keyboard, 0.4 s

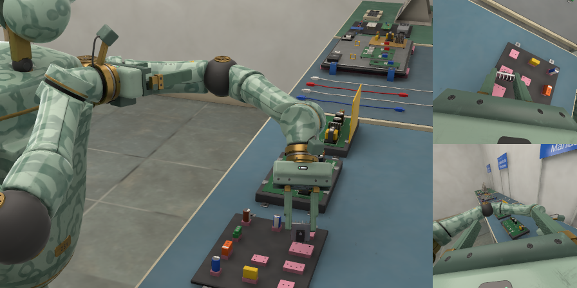R -95 323 1079, 69 6 72, 72 -10 -68, 110. L 168 602 1005, -5 77 -64, -100 1 9, 35. Base. Camera 1541, 0 40 92, 100 -1 0

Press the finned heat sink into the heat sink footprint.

L> d16 r10 w52 q30 x35
